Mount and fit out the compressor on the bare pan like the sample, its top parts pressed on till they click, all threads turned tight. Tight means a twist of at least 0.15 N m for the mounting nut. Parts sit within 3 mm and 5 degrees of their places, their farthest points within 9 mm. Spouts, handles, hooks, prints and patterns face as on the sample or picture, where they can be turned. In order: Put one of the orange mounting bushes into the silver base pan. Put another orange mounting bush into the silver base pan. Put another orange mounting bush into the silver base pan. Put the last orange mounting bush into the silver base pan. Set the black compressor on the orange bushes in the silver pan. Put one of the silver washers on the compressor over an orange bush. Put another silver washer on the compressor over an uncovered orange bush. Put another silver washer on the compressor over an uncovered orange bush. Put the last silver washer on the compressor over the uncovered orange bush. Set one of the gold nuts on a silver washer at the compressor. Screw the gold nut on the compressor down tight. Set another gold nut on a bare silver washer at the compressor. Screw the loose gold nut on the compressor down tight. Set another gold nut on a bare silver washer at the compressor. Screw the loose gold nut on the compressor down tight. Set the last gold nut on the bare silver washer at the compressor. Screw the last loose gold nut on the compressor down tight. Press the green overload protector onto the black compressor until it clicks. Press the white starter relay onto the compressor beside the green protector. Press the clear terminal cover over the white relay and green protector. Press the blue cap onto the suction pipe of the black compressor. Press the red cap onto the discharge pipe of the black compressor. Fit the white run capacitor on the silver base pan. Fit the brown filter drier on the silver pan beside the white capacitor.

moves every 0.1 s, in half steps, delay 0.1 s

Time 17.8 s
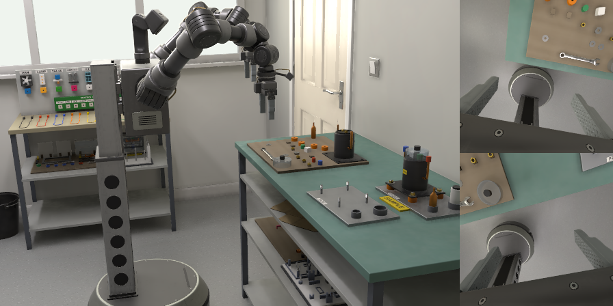C516 R533604725500600500520500402110e480523694 L523588846500600500520500402110e470518881

hold
R500496500 L500496500
R500484500e500486500 L500486500e500486500
R500470500e500470500 L500470500e500470500
R499456502e500456500 L500454500e500456500
R497446501e497450501 L497446501e497450497
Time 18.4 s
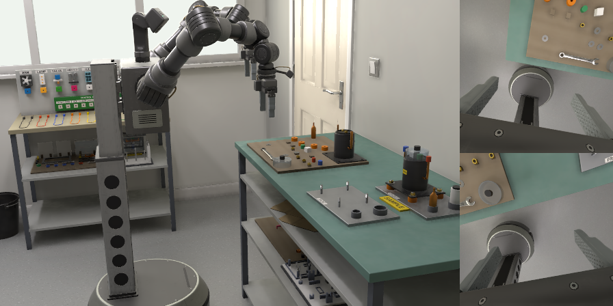C516 R533600725500600500520500402110e480518694 L523584846500600500520500402110e469513880

R498442499e497448503 L497444501e495450496
R500448500e497452501 L498450499e497454497
R500456500e500456500 L500454500e501456498
R500458500e502456501 L502456501e500456500
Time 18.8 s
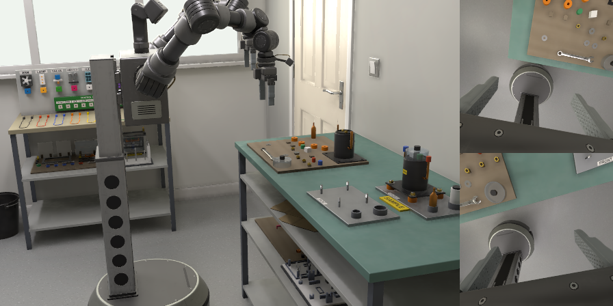C516 R533589725500600500520500402110e479508694 L523573846500600500520500402110e469503880

R500458500e500456500 L502458501e502456501
R499456502e500456500 L500456500e500456500
R499456502e500456500 L498456499e500456500
R500456500e500456500 L498456499e499456502
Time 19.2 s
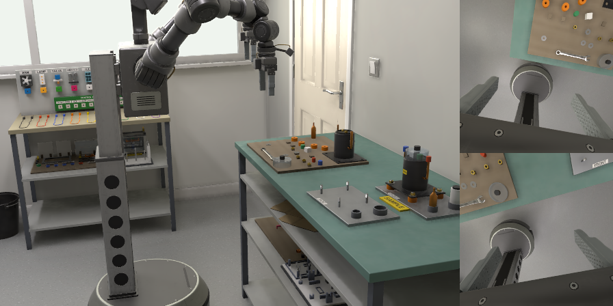C516 R533581725500600500520500402110e479499694 L523564846500600500520500402110e469494880

R500458500e501458498 L500458500e501458503
R500464500e503460497 L500464500e504460506
R500474500e504468495 L500474500e506466507
hold
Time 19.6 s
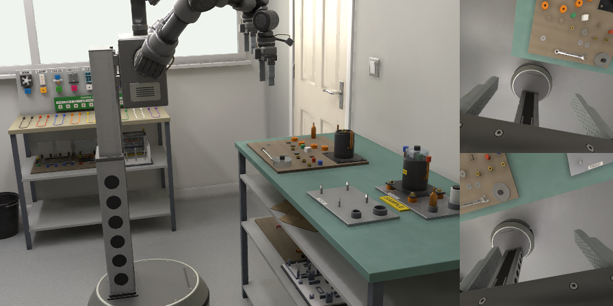C516 R533573725500600500520500402110e480491694 L523556846500600500520500402110e470486881

hold
hold
hold
hold
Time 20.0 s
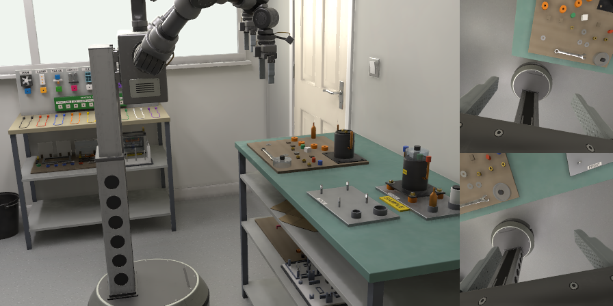C516 R533572725500600500520500402110e480491694 L523556846500600500520500402110e470486881

R478498521500488500500 L504514506500508500500e500502504
R459498541500476500500 L509532510500516500500e507508509
R449498552500470500500 L513564516500522500500e519526521
R449500554500470500500 L515588520500528500500e530540530
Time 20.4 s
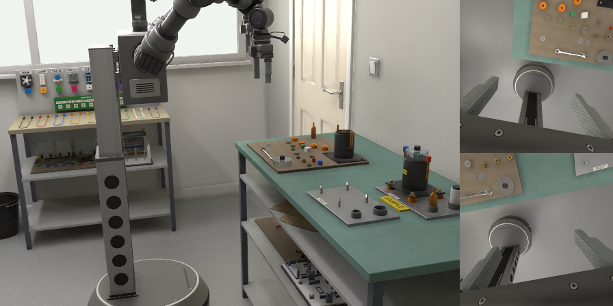C516 R527572731500600500532500405110e478490693 L525562847500600500511500401110e471488883

R450500555500470500500 L521606522500532500500e537552531
R451500553500470500500 L524608521500534500500e538554527
R450500550501470503500 L522610520500534500500e536558522
R448500550501470503500 L520608519500534500500e535558519
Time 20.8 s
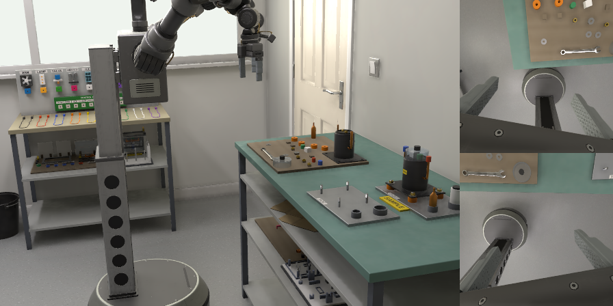C516 R517572742500600500552499414110e477487695 L529584851500600500488500401110e479499888

R447500551502472501500 L517608520500532500500e533560514
R451498549500472500500e509500508 L519608521498532499500e532560512
R469498532500482500500e512508503 L519608521499532497500e530568511
L520604519501532498500
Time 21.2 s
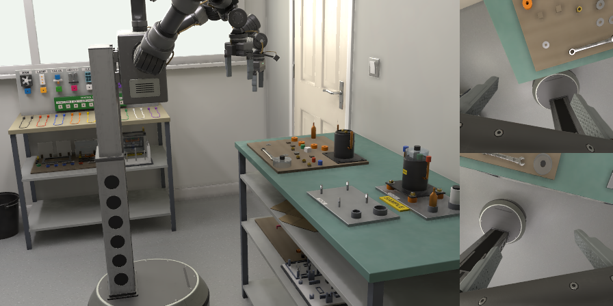C516 R508572751500600500566499425110e478486697 L533606855500600500466500406110e486511890

L519592517500528500500
L515570511500522500500e520560509
L508538506501512498500e511538509
L501514503e506520507
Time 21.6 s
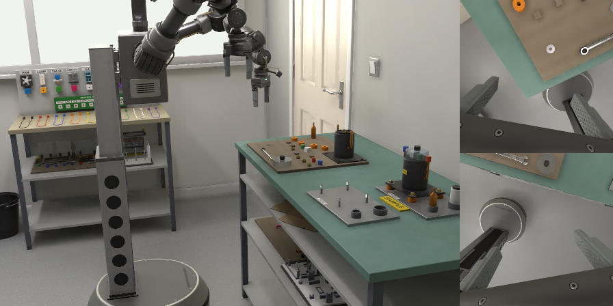C516 R508572751500600500566500425110e478487697 L536621858500600500451500413110e490523891

Le501504503
hold
L500500500500500500500
B504500497
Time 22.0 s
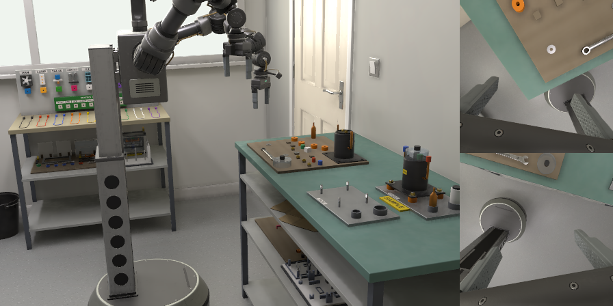C516 R508572751500600500566500425110e478487697 L536621858500600500451500413110e490524892

R500500500 B517500488
B532499476
L509504499 B542499468
B543499468
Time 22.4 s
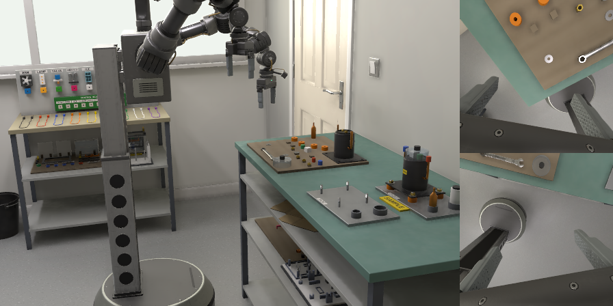C516 R514571747501600500562499421110e483487694 L549620852501600500446500416110e506524888

B533499476
B517500486
L484490502
hold
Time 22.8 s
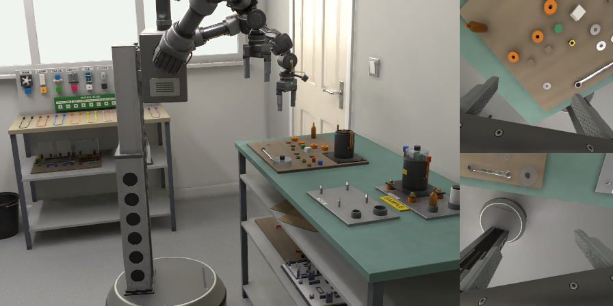C516 R525573743499600500558501418110e485486692 L564622846499600500442500418110e519523885

hold
hold
hold
hold
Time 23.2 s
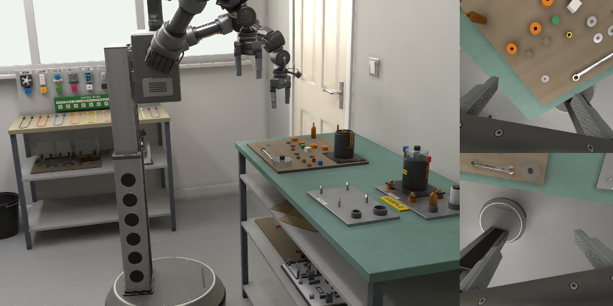C516 R519571743501600500558499419110e486487692 L558620846501600500442501418110e518523885

hold
hold
hold
hold
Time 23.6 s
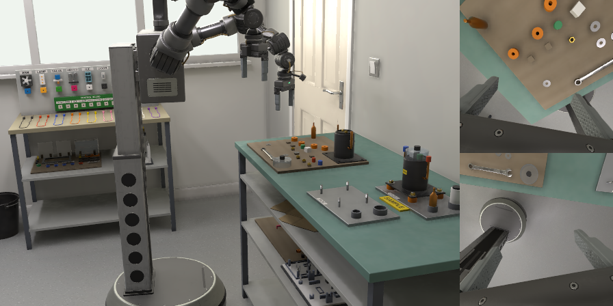C516 R521572743500600500558500419110e486487692 L560621847500600500442500418110e518524885

L504506502500508500500
L515520504500518500460
L521532507500528500460
L518536508500532500460e511536496
